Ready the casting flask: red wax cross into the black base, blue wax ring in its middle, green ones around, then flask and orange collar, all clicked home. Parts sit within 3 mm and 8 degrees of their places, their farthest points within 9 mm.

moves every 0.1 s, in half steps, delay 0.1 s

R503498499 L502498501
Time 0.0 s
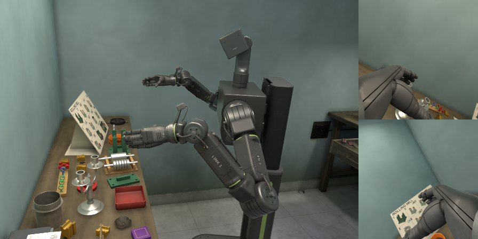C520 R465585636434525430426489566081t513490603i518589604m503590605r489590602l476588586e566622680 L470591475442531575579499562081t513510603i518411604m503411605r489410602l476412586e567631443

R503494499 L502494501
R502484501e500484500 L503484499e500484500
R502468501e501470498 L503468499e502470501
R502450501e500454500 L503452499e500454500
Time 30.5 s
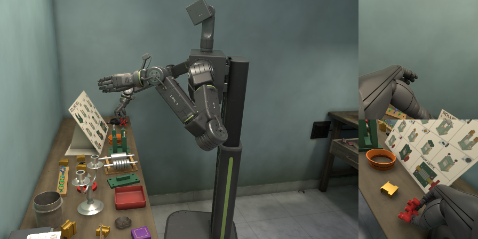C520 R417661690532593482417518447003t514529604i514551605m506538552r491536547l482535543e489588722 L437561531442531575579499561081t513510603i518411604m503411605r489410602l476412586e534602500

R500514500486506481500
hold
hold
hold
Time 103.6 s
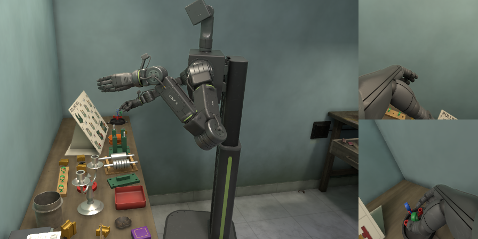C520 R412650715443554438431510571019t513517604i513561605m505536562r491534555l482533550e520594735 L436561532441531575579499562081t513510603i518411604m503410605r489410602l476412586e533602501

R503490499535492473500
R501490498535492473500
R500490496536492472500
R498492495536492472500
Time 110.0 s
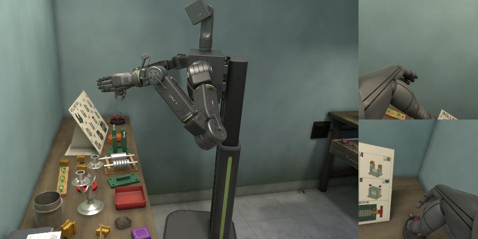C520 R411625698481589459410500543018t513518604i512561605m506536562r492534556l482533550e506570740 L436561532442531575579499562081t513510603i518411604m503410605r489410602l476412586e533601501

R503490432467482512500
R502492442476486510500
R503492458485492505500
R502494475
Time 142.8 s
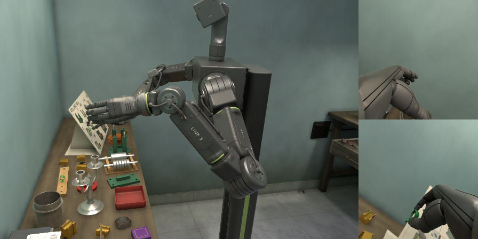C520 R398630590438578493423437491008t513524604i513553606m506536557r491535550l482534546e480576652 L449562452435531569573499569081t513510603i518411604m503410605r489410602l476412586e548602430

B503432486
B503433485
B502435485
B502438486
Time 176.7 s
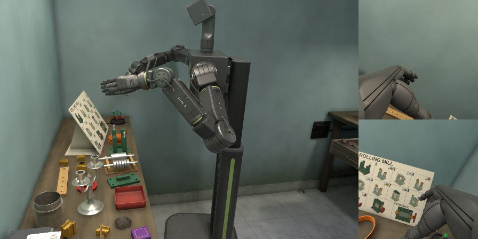C520 R413613673498589455400499502055t513493604i512585605m506537562r492534556l482533550e502555733 L443561516436531570574499568081t513510603i518411604m503410605r489410602l476412586e540602493

B504538570
B504539572
B503537571
B503535565
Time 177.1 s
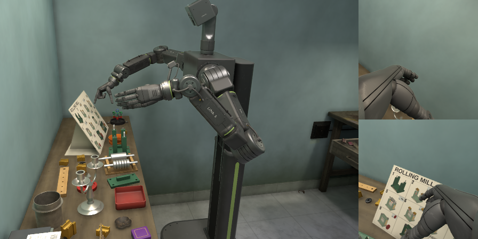C520 R401613620509589456402499478055t513493604i512585605m506537562r492534556l482533550e471555697 L467562475421531553556499583081t513510603i518411604m503410605r489410602l476412586e569602476

B503530557
B503524546
B502516532
B501509516
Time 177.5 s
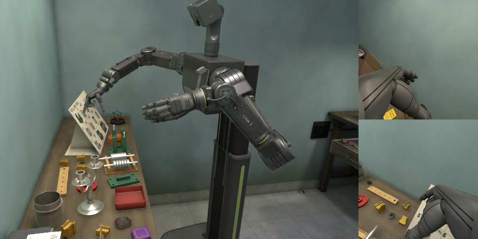C520 R400613590514589458406499466055t513493604i512585605m506537562r492534556l482533550e460555678 L485562454415531542544499590081t513510603i518411604m503410605r489410602l476412586e584602470

B502504508
B505506514
B509512529
B514519545
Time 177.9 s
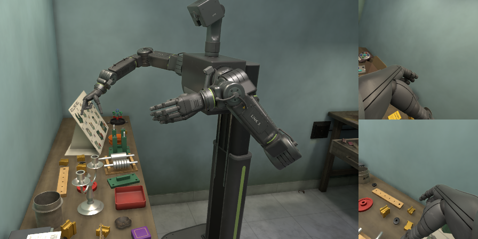C520 R399613583516589457408498462055t513493604i512585605m506537562r492534556l482533550e456555671 L490561451413531538540500592081t513510603i518411604m503410605r489410602l476412586e589602468

B517524556
B520529565
B521531571
B521532573
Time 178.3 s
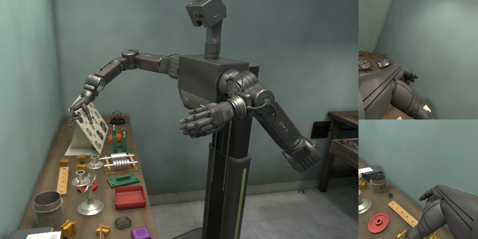C520 R398613542523589461416499446055t513493604i512585605m506537562r492534556l482533550e440555643 L511562428408531523523499597081t513510603i518411604m503410605r489410602l476412586e604602464

B521531572
B520529568
B518526560
B514522550
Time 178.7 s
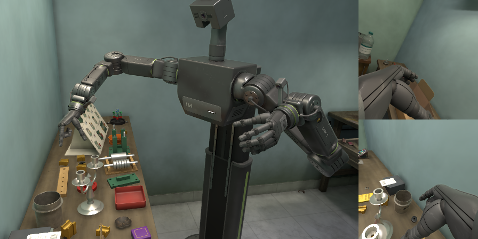C520 R407613495531589467429499430055t513493604i512585605m506537562r492534556l482533550e426555603 L541562408405531503503499600081t513510603i518411604m503410605r489410602l476412586e624602463

B511516537
B507509522
hold
hold
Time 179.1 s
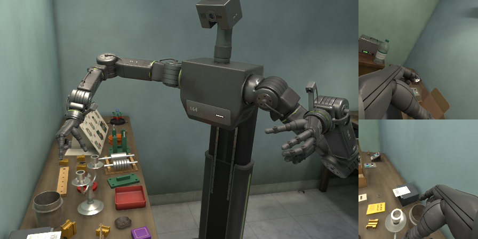C520 R414613475534589470436499423055t513493604i512585605m506537562r492534556l482533550e422555580 L556562400405531494493499600081t513510603i518411604m503410605r489410602l476412586e635602464

hold
hold
hold
hold
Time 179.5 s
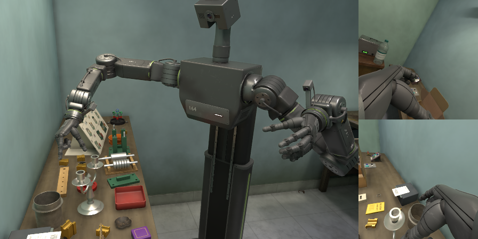C520 R413613476534589470436498423055t513493604i512585605m506537562r492534556l482533550e422555580 L555561402405531494493499600081t513510603i518411604m503410605r489410602l476412586e635602464

hold
hold
R491504496
R481512483497500497500
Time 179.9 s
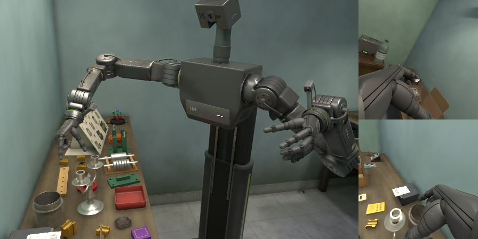C520 R414613476534589470436499423055t513493604i512585605m506537562r492534556l482533550e422555579 L555561401405531494493499600081t513510603i518411604m503410605r489410602l476412586e635602464

R461528464495500491500
R444542448490498487500
R427556437487498484500
R421566434485500483500
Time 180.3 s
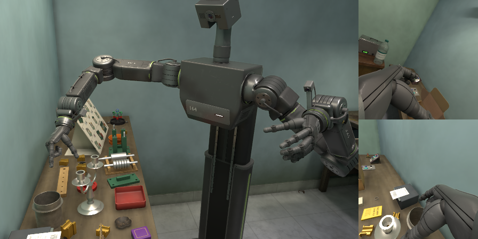C520 R405620467541585467437500422055t513493604i512585605m506537562r492534556l482533550e420558569 L555561401405531494493499600081t513510603i518411604m503410605r489410602l476412586e635602464

R435582449487500484500
R457590467488500486500
R480580485
R493556497
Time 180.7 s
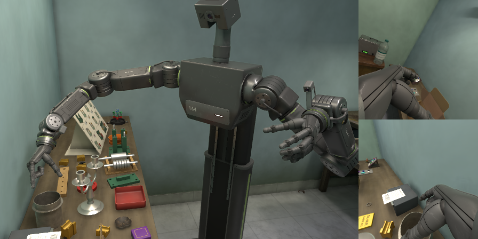C520 R396634460548579462438501422055t513493604i512585605m506537562r492534556l482533550e421574557 L555562401405531494493499600081t513510603i518411604m503410605r489410602l476412586e635602464

R499530502
R501512503
hold
hold
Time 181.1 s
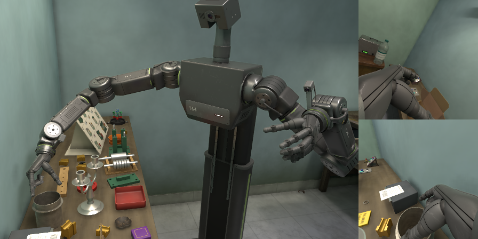C520 R395638459548579461437500422055t513493604i512585605m506537562r492534556l482533550e421577556 L555561401405531494493499600081t513510603i518411604m503410605r489410602l476412586e635602464

hold
Rt500499500i501502500m500500501
Rt500493498i501508497m499502510r500499504l500499501
Rt500485493i503516492m498523530r499507525l501500513
Rt499480488i504521488m498555532r497537540l497517534
Rt499483487i504518487m499567516r498565530l493553532
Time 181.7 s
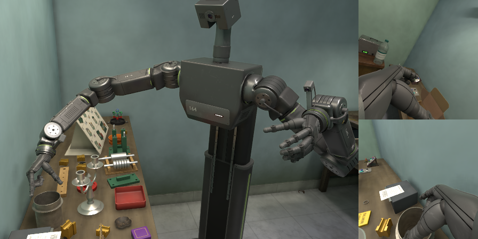C520 R395638459548579461437500422076t513483600i514595602m504547585r490535572l483532559e421576556 L555561401405531494493499600081t513510603i518411604m503410605r489410602l476412586e635602464

Rt500490491i503513490m500548500r499564508l491570506
Ri501508492m500522494l494554485
Rt501498498i500502497m500509496r501515494l499524483
Rr500509495l500507492
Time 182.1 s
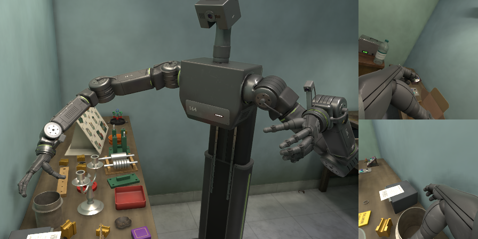C520 R395638459548579461437500422081t512470590i518610590m503606593r489602593l474598578e421576556 L555561401405531494493499600081t513510603i518411604m503410605r489410602l476412586e635602464

R502504501t500504504i500493505m500497504r500498503l503497503
R502514501i500495504m500495504r500497503
R502528501t500504504i500496504m500495504r500495504l502495505
R502542501t500503503i500496504m500494504r500495504l500495505
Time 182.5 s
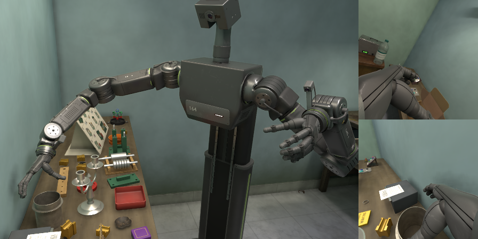C520 R395639459548579461437500422081t513472592i517606593m503606595r490605592l476600576e422577555 L555561401405531494493499600081t513510603i518411604m503410605r489410602l476412586e635602464

R502548501500502500500i500495504r500495503l500495504
R503542499t500502502i500493505m500495504r500495503l500495503
R503528499t500503502i500492505m500495504r500495503l500496503
Rt500504502i500493504m500495503r500496503l500495504
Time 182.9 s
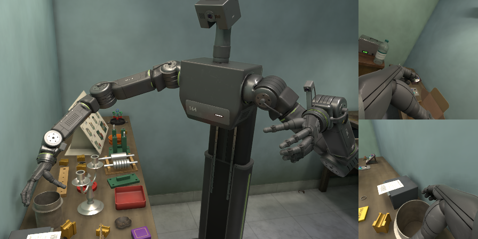C520 R396646459548579461437500422081t513475595i517601598m503600599r490600596l477593582e423582553 L555561401405531494493499600081t513510603i518411604m503410605r489410602l476412586e635602464

Rt500505502i500493504m500494503r500496503
Rt500505503i500494503m500494503r500496503l500495503
Rt500504503i500493503m500495503r500495503l500496502
Rt500504502i500494502m500495502r500494502
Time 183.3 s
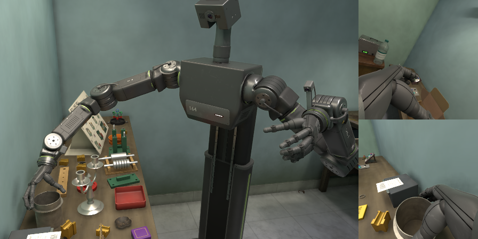C520 R396648459548579461437500423081t513481598i517592603m503593603r490594600l476587586e424584552 L555561401405531494493499600081t513510603i518411604m503410605r489410602l476412586e635602464

Rt500505502m500495500r500494501l500501500
Rt500507503i500497501m500495500r500495500
Rt500505502i500493500m500495500r500495500
Rt500504502m500494500r500494500l500499501
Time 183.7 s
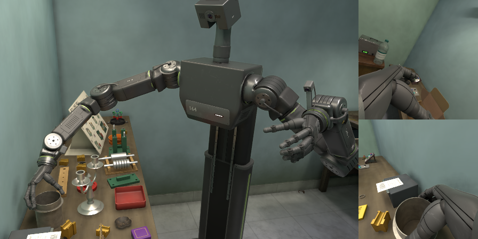C520 R396648459548579461437500423081t513487602i517586605m503587605r490587602l476586587e424584552 L555561401405531494493499600081t513510603i518411604m503410605r489410602l476412586e635602464

Rt500500501m500494500r500499500
Rt500499499i501502500m500494500l500497501
Rt500503501i501497501m500499500r500499500l500495502
R501500503t499515504i500491501m500497500r500497501l500492503
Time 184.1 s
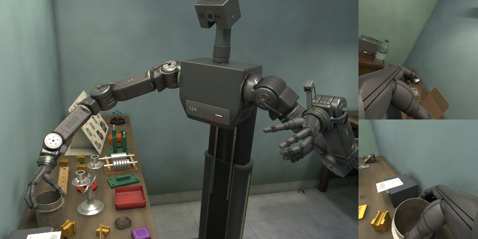C520 R396648459548579461437500423081t513485601i517582605m503582605r490585602l476584588e424584552 L555561401405531494493499600081t513510603i518411604m503410605r489410602l476412586e635602464

Rt499526506i500485501m500494501r500496501
Rt498532505i499483500m500491500r500495501
Rm500490500l500501500
Rt497529503i499482500l500501500
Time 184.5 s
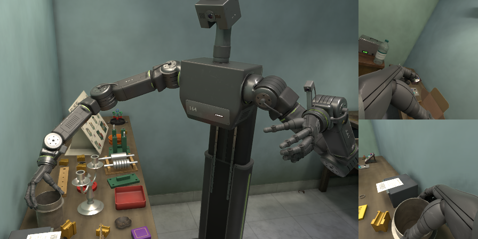C520 R396648459548579461437500423080t515489603i518580605m503582605r489584602l477575592e424584552 L555561401405531494493499600081t513510603i518411604m503410605r489410602l476412586e635602464

Rt497528503m500489500l500499500
hold
hold
R501488503r501495501l501500500
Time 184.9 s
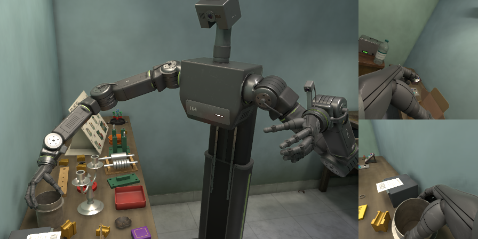C520 R396648459548579461437500423078t514490603i518580605m503582605r489584602l477575592e424584552 L555561401405531494493499600081t513510603i518411604m503410605r489410602l476412586e635602464

R501472503e491474505
R501440503
R503412508
R506386516500502500500
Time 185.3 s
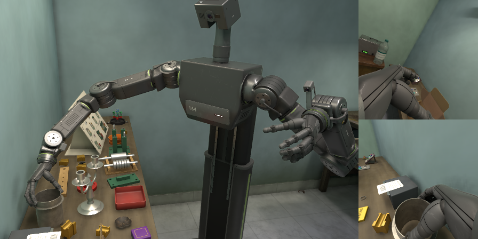C520 R396644459548579461437500423078t512490603i517580605m503582606r490584602l477575591e423580554 L555561401405531494493499600081t513510603i518411604m503410605r489410602l476412586e635602464

R510376522
R513370527500502500500
R514370528500502500500e495424552
R514370530500504500500e500432552
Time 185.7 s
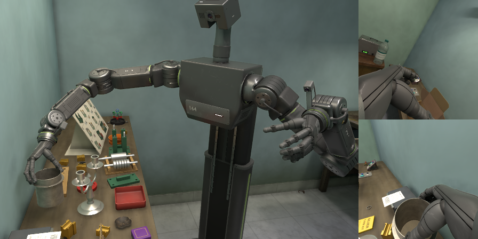C520 R397624462547579460436500424078t512490603i517580605m503582606r490584602l478575592e420567562 L555561401405531494493499600081t513510603i518411604m503410605r489410602l476412586e635602464

R514370530e505442550 Le501498498
R513372531t501527503r500495501l499500500e509450547
R513372531500502500500e510458543
R514378530
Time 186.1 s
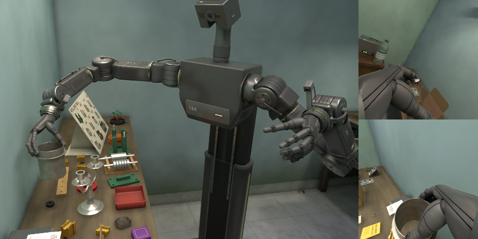C520 R399602467546579459434500425078t512490603i517580605m503582606r490584602l477575592e420556572 L555561401405531494493499600081t513510603i518411604m503410605r489410602l476412586e635602464

R513388527498502499500
R511414520
R507440514
R505468509500500500500
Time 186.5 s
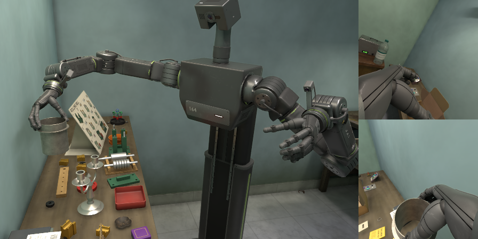C520 R401583471545579458433499426078t512490603i517580605m503582606r489584602l477575592e422551578 L555561401405531494493499600081t513510603i518411604m503410605r489410602l476412586e635602463

hold
R501494503
hold
hold
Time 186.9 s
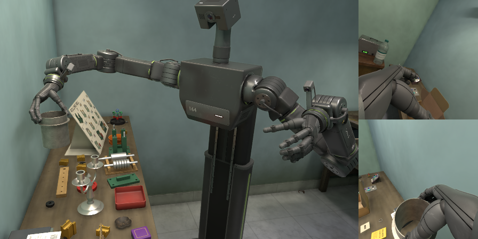C520 R401579472545579458433500426078t512490603i517580605m503582606r489584602l477575592e422550579 L555561401405531494493499600081t513510603i518411604m503410605r489410602l476412586e635602463

B500500499
B497497492
Rt502527503i500482500r500496501l500501500 B493491479
B488484464
B484478450
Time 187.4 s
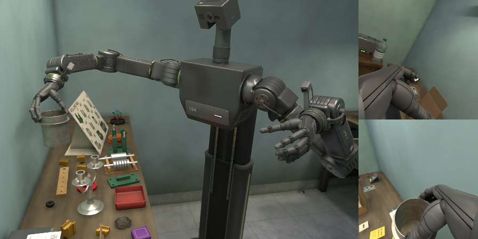C520 R399579477544579457431500428078t512490603i517580605m503582606r489584602l477576591e423550584 L551562402405531497496499600081t513510603i518411604m503410605r489410602l476412586e633602463

B479474440
Rt500526503l500498500 B477472432
B475470428
B475470427
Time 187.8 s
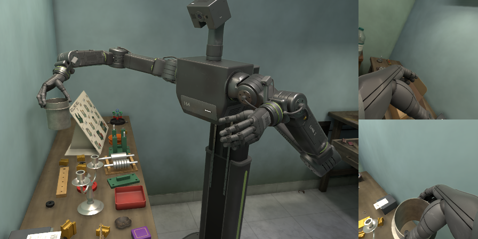C520 R386579525535579449418500443078t513490603i517580605m503582606r489584603l477574592e433550629 L520561421406531515516499599081t513510603i518411604m503410605r489410602l476412586e610602464

Rr500497500l500502500 B476472431
B479474437
B482478446
Rt499526503r501496500l500499500 B486483459
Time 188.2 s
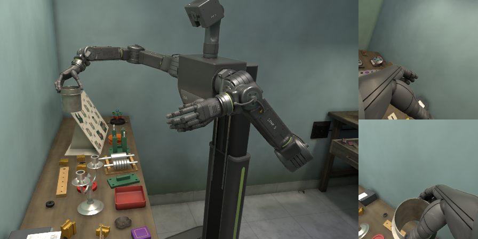C520 R384579568525579443409499459078t513490603i517580605m503582606r489584602l476576591e446550657 L497561442410531532533499594081t513510603i518411604m503410605r489410602l476412586e596602466

B491489473
B496494487
Rm501490499r500495501l500501500 B499495491
B499490481
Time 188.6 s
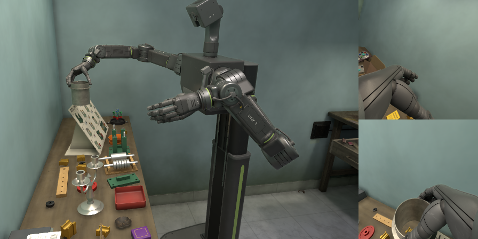C520 R386579589520579441406499467078t512490603i517580605m503582606r490584602l477575591e455550672 L487561453414531540542499591081t513510603i518411604m503410605r489410602l476412586e587602469

B497481465
B495473451
R503498519498500499500t501527503i500481500l500498500 B493467440
R504498512 B492463432
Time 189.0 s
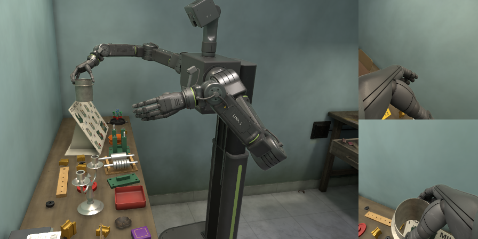C520 R386579609514579441403500476077t512490603i518580605m504581605r489583602l477576591e463550687 L474562464418531548550499587081t513510603i518411604m503410605r489410602l476412586e575602473

B492461428
Rl500502500 B492461428
B492463432
B493467439
